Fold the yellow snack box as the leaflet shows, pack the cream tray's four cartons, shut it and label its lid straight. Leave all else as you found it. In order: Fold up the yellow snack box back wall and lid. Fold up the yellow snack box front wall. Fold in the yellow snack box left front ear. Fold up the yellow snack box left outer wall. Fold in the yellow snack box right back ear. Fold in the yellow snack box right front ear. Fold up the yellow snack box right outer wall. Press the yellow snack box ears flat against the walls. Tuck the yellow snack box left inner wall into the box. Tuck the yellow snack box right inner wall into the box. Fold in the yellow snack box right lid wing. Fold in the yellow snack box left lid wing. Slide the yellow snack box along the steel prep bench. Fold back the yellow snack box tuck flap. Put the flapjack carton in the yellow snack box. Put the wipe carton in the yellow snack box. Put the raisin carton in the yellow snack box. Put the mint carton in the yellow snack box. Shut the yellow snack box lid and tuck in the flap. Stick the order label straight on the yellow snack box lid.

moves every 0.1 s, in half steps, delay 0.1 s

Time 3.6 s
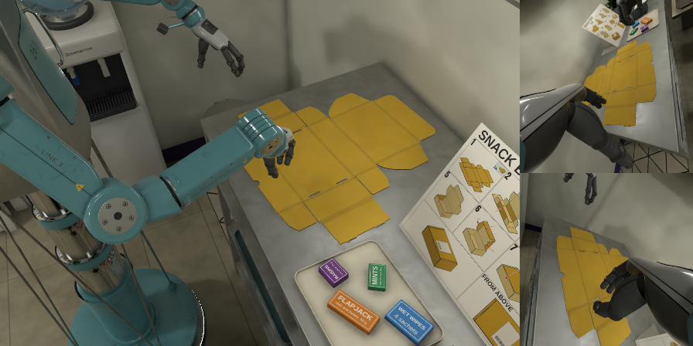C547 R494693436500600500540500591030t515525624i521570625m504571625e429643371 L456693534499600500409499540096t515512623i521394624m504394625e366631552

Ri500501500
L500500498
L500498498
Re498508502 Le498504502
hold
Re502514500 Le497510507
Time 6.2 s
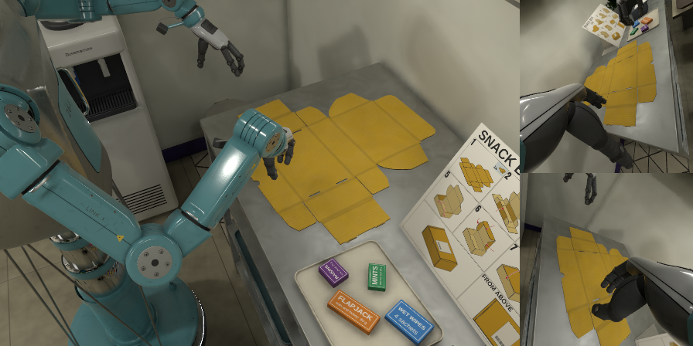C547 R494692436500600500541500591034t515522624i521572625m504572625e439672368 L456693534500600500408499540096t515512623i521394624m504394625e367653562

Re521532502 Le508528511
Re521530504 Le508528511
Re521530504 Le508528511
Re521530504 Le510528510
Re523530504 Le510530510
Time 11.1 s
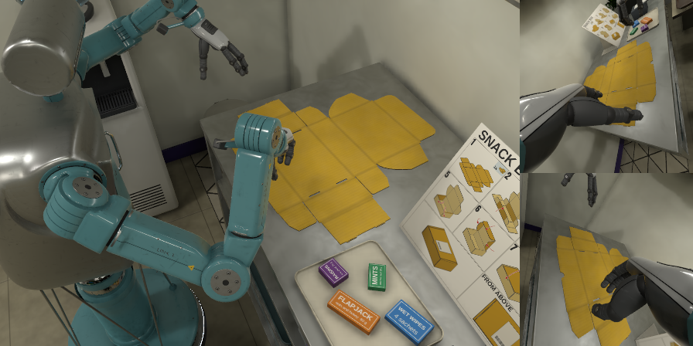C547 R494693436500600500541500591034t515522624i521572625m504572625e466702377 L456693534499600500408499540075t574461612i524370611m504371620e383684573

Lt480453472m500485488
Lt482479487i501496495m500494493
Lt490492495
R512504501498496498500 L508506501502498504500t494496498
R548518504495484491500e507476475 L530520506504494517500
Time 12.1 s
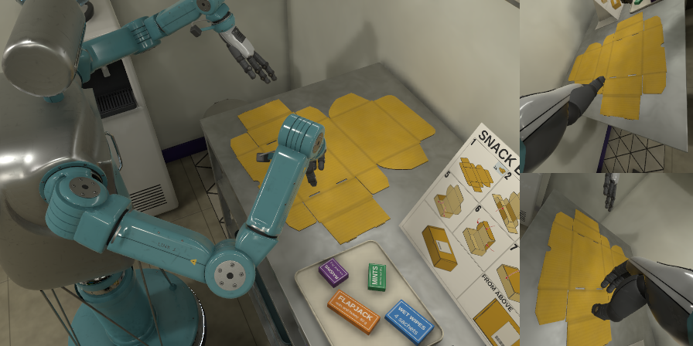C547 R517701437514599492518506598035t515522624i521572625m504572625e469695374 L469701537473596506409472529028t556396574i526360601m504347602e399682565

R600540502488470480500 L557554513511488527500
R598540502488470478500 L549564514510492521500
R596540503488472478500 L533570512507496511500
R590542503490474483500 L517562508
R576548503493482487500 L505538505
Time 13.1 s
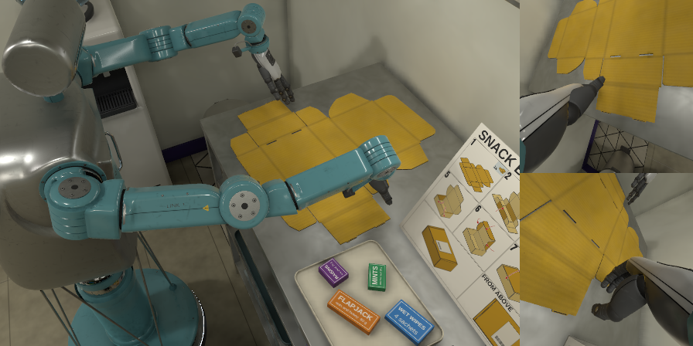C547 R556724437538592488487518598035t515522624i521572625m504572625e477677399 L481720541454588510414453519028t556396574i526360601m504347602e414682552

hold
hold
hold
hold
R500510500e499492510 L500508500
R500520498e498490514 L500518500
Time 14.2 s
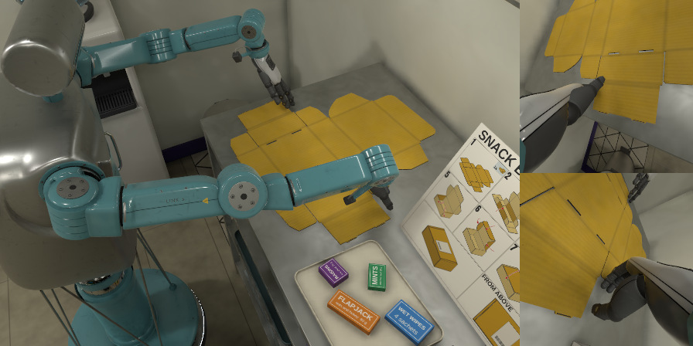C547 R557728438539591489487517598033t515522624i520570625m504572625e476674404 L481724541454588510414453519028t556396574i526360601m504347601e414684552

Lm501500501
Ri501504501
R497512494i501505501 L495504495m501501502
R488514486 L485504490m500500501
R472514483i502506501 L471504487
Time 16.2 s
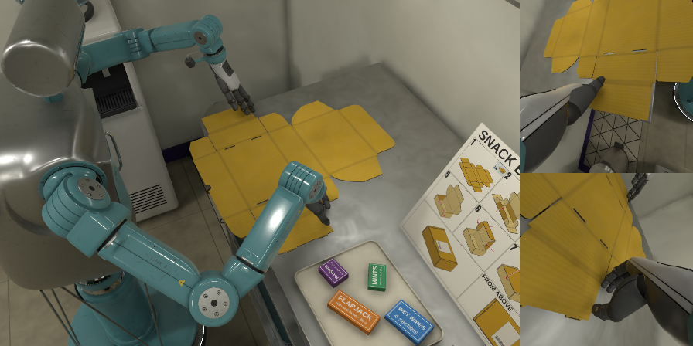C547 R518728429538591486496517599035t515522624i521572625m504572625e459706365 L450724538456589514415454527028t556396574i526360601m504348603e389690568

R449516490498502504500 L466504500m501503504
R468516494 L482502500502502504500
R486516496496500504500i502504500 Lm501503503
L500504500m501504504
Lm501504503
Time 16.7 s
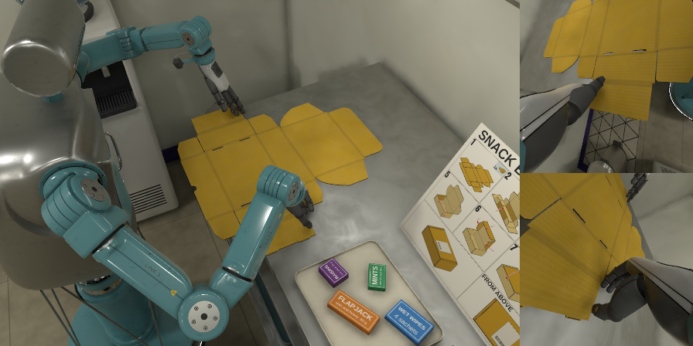C547 R509728428538591486499516599035t515522624i521572626m504572625e455708359 L443724538457589515416454528028t556396574i526359601m504347603e384690571

R496512500t500502500i501500500m500499500 L500502500m501503503
R494492503t500505500i500495500m500496500 L509490505498504500500
R491466509497498506500 L523476513495508495500m501503503
R466460528503494508500t500505500i500495500m500496500 L530484520489512487500m500500501
R432476546509492513500t500504500i500494500m500496500 L532508522484518480500m499497497
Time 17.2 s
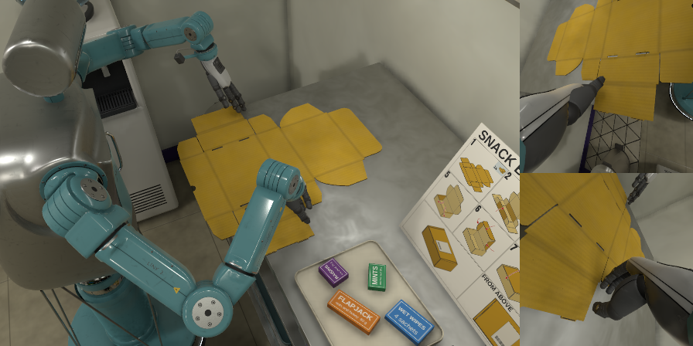C547 R507724429536592485497517599027t515526624i521568626m504568625e457707361 L446721540460590514416457533026t556396574i526359601m505350605e385689571

R411494556510492517500t500504500i500495500m500496500 L531524524482522478500
R409500558510492519500t500504500i500494500m500496500 L531528524483522476500
R411500558510490519500t500504500i500494500m500496500 L531528524481520476500
R409500558510490519500t500504500i500494500m500496500 L529528524481520476500
R409500558512490520500t500504500i500494500m500496500 L529528526483520476500
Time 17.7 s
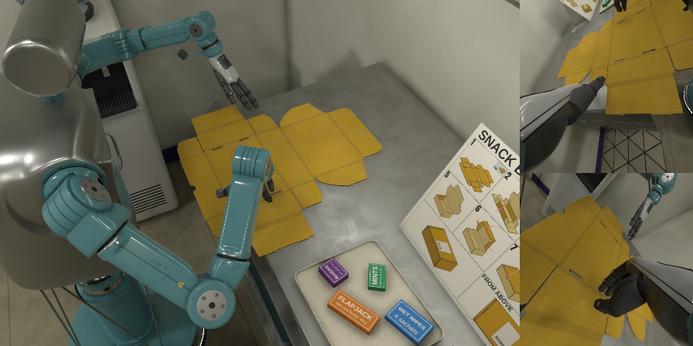C547 R484722444522597496487507599014t515532624i521560626m504562625e457711367 L455727545481598504417482553028t556396574i526359601m504347602e379692572

R409500556512490520500t500504500i500494500m500496500 L529528526483520476500
R411500556510492517500t500504500i500494500m500496500 L531528524483522476500
R411500558510492517500t500504500i500495499m500495500 L531530524483522476500
R411502558512490520500t500505500m500495500e478534548 L531530524483520474500
R413504556512490520500t500505500m500495500e472534547 L531530526483520474500
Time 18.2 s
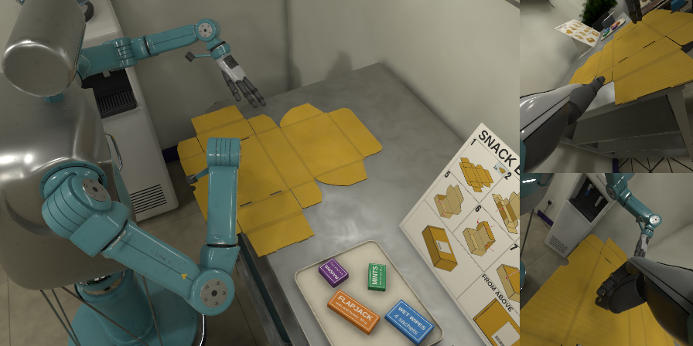C547 R459722460506600507479495598001t516538624i521551625m504556625e454718377 L464735551502599489428509569028t556396574i526359601m504347602e378698569

R435524541509494513500t500505500m500495500 L529532526485522476500
R463546524505496507500t500506498i499496499m500498499 L529530524485522476500
R485550508502498504500t501515494i498489496m500496498 L522520515490514483500
R496540502t501512495i499490497 L512508503
R500524500t501503499i500496499m500500501 L514502484498502498500
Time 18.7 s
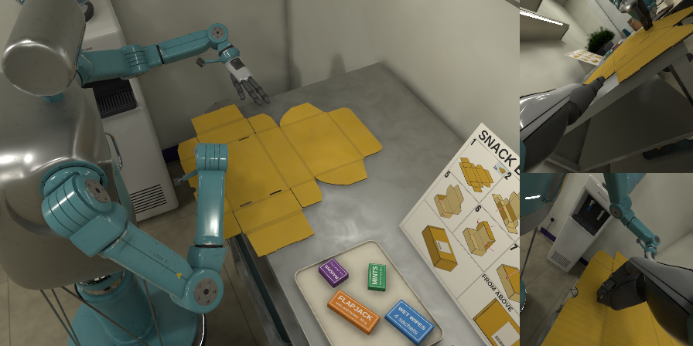C547 R447730467496599512476488596000t515543624i521551625m504551624e447725382 L472741556518595475444531577028t556396574i526359601m504347602e386702564

R500514498t502510497i500491497m500499500 L527502461496504498500
Rt503520491i498485493m500495498 L538504448496506498500
Rt504528486i497480490m501493496 L539504446496506498500
Rt504527486i497481490m501492496 L539502446494506497500
L539502444494506497500
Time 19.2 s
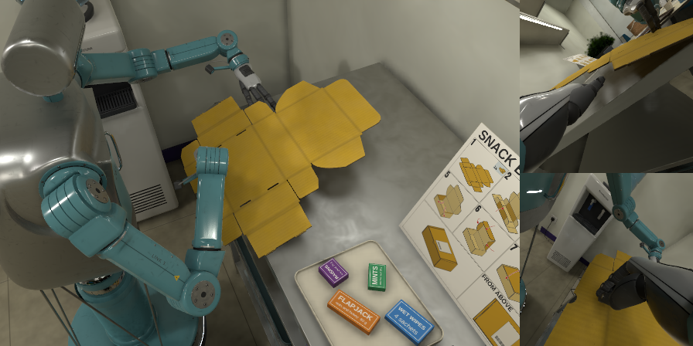C547 R446732467497599512476488596000t514545623i522549625m504549624e445726380 L479741545519594471448535578028t556396574i526359601m504347602e393703559

L539502444494506497500
Rt504520491i498486493m500495498 L539502446495506495500
Rt503512495i499491496m499498499 L541502446495506495500
Rt501504498i500496499m499501501 L541504446495506495500
Rt500498500i500499500m499503502 L539502446495506495500
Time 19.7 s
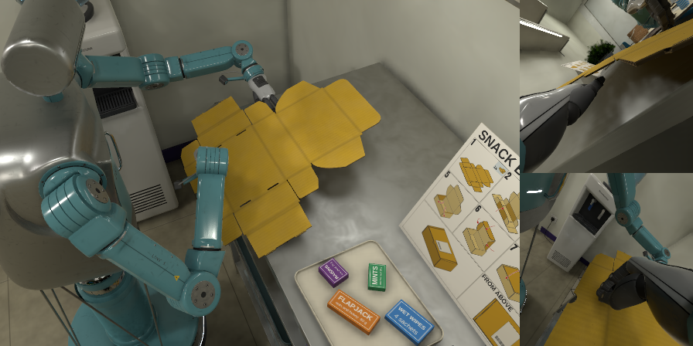C547 R446732467496599512475488596000t514545623i522550625m504550624e445726380 L490742530520591465454541579028t556396574i526359601m504347602e404703551

Ri500499500 L538504448496506498500
Rt500499499 L526502465498504498500
L512500485
hold
Rm500502501
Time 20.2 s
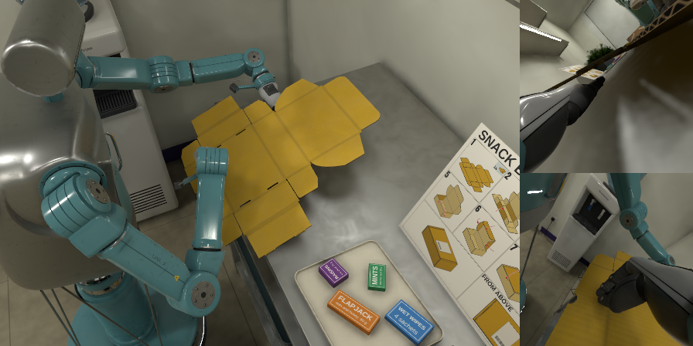C547 R446732467496599512476488596000t514542623i522550626m504550624e445726380 L496742521521590462457544579028t556396574i526359601m504347602e412701543

L500502500
Rt501502500
hold
R502502500 L500502502
Rm500502501
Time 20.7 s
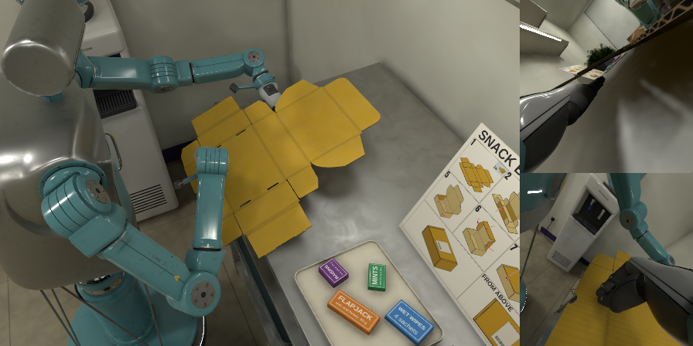C547 R446732467496599512476488596000t514542623i522550626m504550624e445726380 L496742521521590462457544579028t556396574i526359601m504347602e412701543

hold
Ri499499499
Rm500501501
hold
R502494500
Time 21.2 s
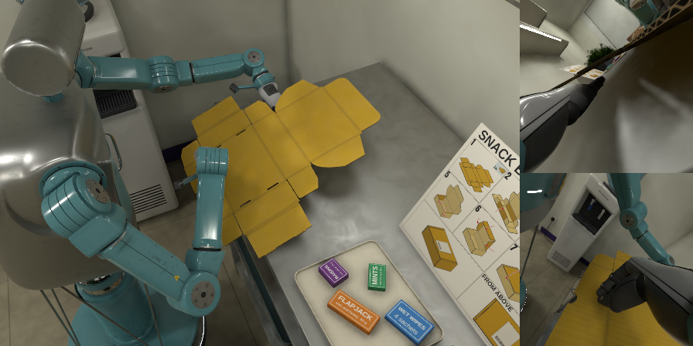C547 R446733467497599512476488596000t514542623i522551625m504550624e445726380 L496743522521590462457544579028t556396574i526359601m504347602e412701543

R506474503500500498500i500498500
R517458508505504493500
R538462519510510483500
R555474529513514473500
R564480534516514470500
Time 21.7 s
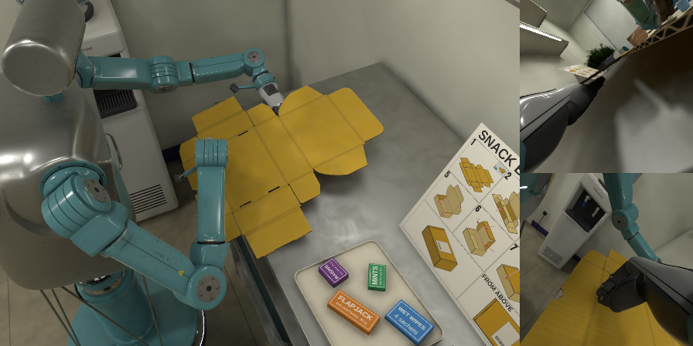C547 R452725470506599516479485597000t514542623i522551626m504551625e449724383 L496743522521590462457544579028t556396574i526359601m504347602e412701543

R566482534516514470500
R565482532516516470500e498504514
R559488529515516472500
R549504526513512475500
R534522518510508483500
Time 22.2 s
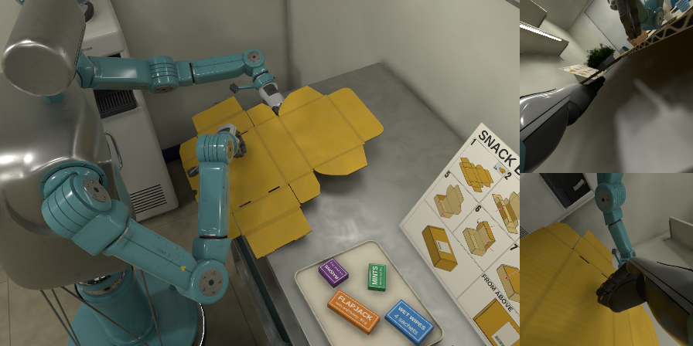C547 R470721479533591526487477596000t514542623i522551626m504551625e449724386 L496743522521590462457544579028t556396574i526359601m504347602e412701543

R515536508505504491500
R504542500t501502500
R500546498t501504499i499497498
R498546498t502514495i499490496m500496498 Lm500500499
R498538498t504524489i498483492m501493496
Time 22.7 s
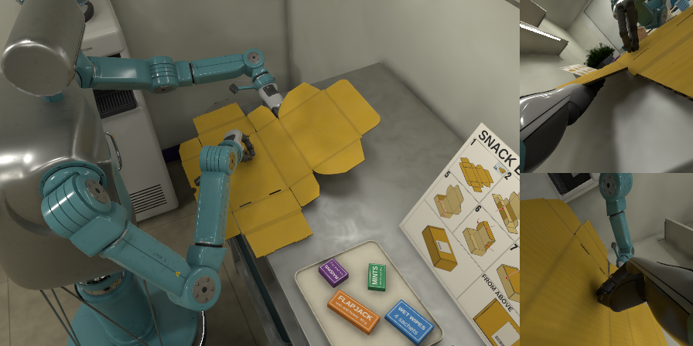C547 R473728481540587530488473595000t514543623i522551626m504551625e445726384 L496744522521590462457543580029t556397576i526359601m504347602e412701543

Rt505527487i497480490m501492495 Lt499498497
Rt505525488 Lm500499500
hold
L502494500t500498496m500500501
L497482488494506499500t500497496
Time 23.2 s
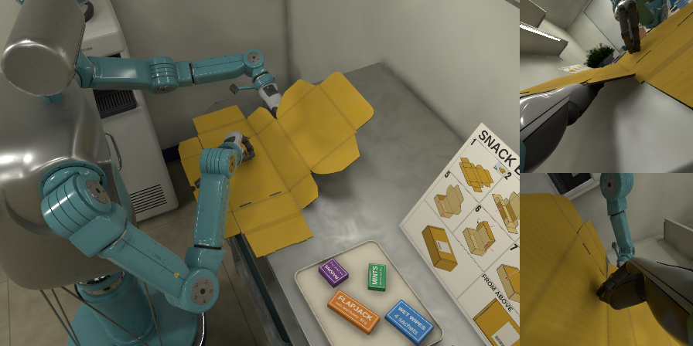C547 R473729481540586531488472595000t513548622i522550625m504551625e444727383 L496743522521590462458543580030t555397577i526359601m504346601e412701543

Rt505522488i498482491 L493468475492512499500t499497495
Rt504517491i498486493m500494497 L482464468492516501500t500497495e495498509
Rt503509495i500491496m499497498 L469468470496514504500t503498495
Rt502501498i502496499m499499500 L458482477497512512500t504499496
Rt501496500i503499500m500501501 L452492482498508518500t506501497
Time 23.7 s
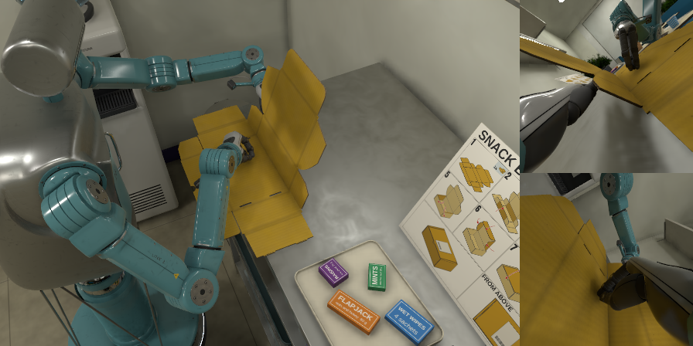C547 R473729481540586531488472595000t513547622i521551625m503551625e444727383 L492736515516589457465546582026t551394573i526359601m504346602e411702545

Rm500501501 L450500484497502522500t506501498
L447506486499498524500t509503499
L449510490501492526500t507502500
Rt501500500 L449514492503488527500t510504500
L449518492501484528500t509504501
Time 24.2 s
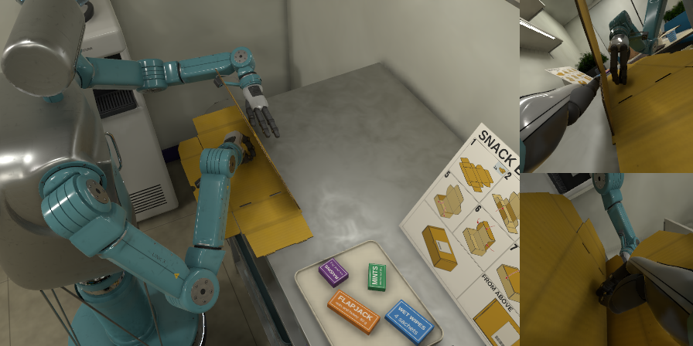C547 R474729481540586531488472595000t513543622i522550626m503552626e444727383 L478736512498590456454538580026t552393572i526359601m504346602e402706550

Ri500499500 L451520492499482526500t509504501
L480512498499492510500t508504502
Rt501501500m501500500 L516502502501508488500
L541496507501518476500t511506503
Rm500499499 L549492510501520472500t509506503
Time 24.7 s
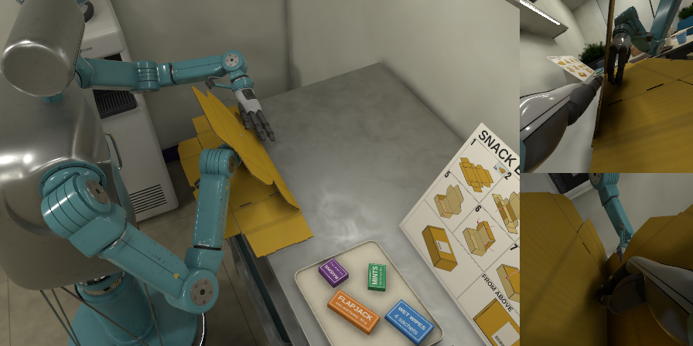C547 R473729481541586531488472595000t513543622i522550626m504552626e444727383 L474737511493589455446535577027t556395573i526359600m504346602e396709553

Rm500499499 L553490512502516470500t506505503
L557492515502512470500
L560500517502504470500t505504502
Rm500499500 L562508521503498472500t503502501
Ri500499500 L538530535506492483500t501500500
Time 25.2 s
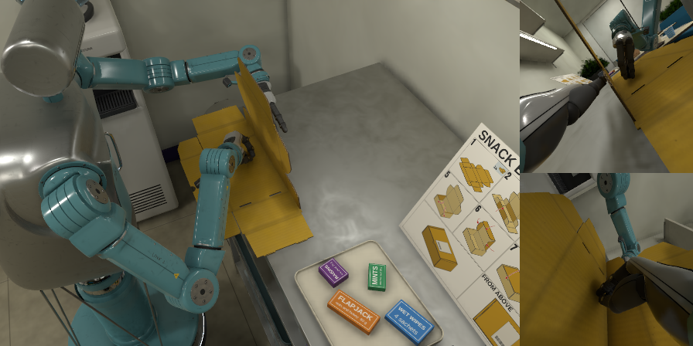C547 R473729481540586530488472595000t513543622i522550626m504552625e444727383 L489736514512589455464546581033t562400576i526359600m504346602e408703546

L506552547507490493500t499499500
L481554560510488501500
L472538567513486506500t498499499
L464520568515484508500t494497499e446508548
L460504570517484510500t494497499e441502555
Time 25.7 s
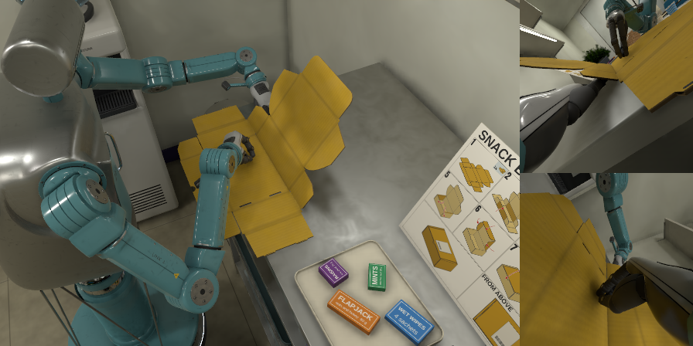C547 R473729481540586531488472595000t513543622i522550626m504552625e444727383 L488746529518592465458540581031t561399575i526359600m504346602e406704547

L451486561523486513500e437494557
Rt502502500 L446470548526488515500i500499498m500501501e437488555
L452462535528490517500i500499498m500501501e452476547
L465464524526490519500t499499499i500499498
L482470514526492521500t500499499i500499499
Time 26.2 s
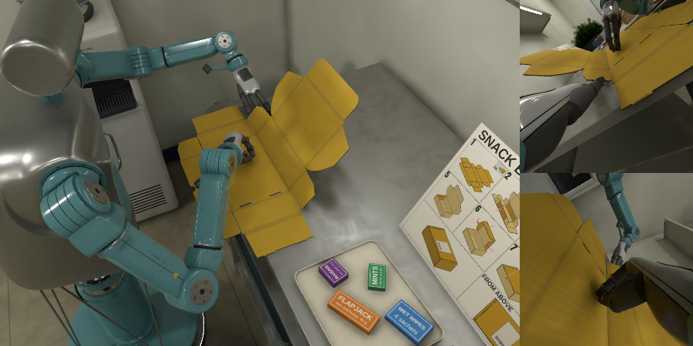C547 R473729481540586530488472595000t513543622i522550626m504552625e444727383 L475739542509599487444516582029t555396575i526359600m504347603e391702561

L493476509526494521500
L499484506518496514500
L502494502i501498497
Rt501501500 Lt501501500i500499498
hold
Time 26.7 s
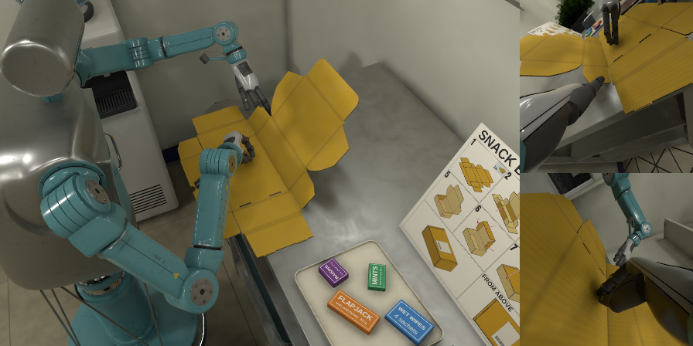C547 R473729481540586530488472595000t513543622i522550626m504552625e444727383 L472735545498600503440496580028t556396574i526358599m504347602e392696564

Lt500500501i500499499
Li500499499
hold
L504502500i501498497
Li500499498
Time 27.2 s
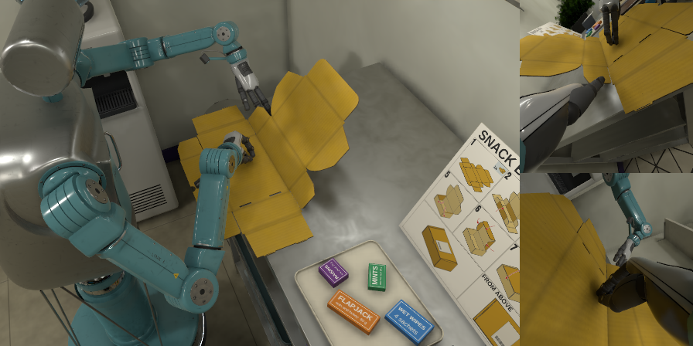C547 R473729481540586530488472595000t513543623i522550626m504552625e444727383 L472735545498600503440497580029t556396575i526359600m504347602e392696564

Li500498497
Li500499499
Li500499499
hold
L494496499502500500500i500499498
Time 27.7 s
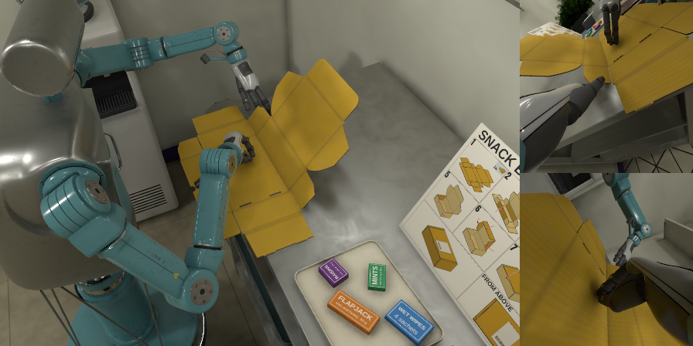C547 R473729481540586530488472595000t513543623i522550626m504552626e444727383 L473735544498600503440497580028t556396575i526359600m504347602e392696564

L478482495504500502500i501498497
L465470492507502505500
L461464489509502507500
L463462486509502509500i501498498
L470460478511504509500
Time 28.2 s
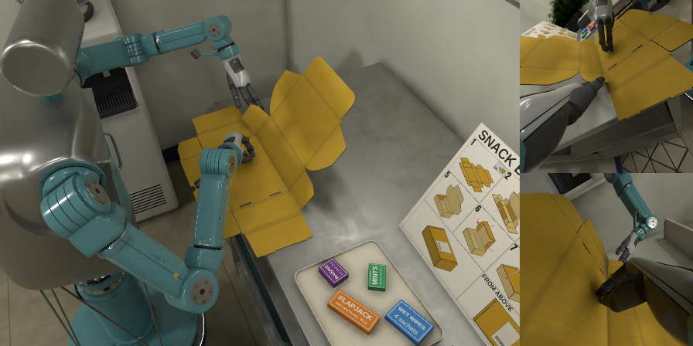C547 R473729481540586530488472595000t513543623i522550626m504552626e444727383 L465728543494599509441490580029t555396575i526357598m504347602e388694567

L477460469513504510500
L482462462517504508500
R500526498493500507500 L489466456519506506500
R502526498488500519500 L495468453520510502500i501500499
R504526500485500528500 L502470450520510500500
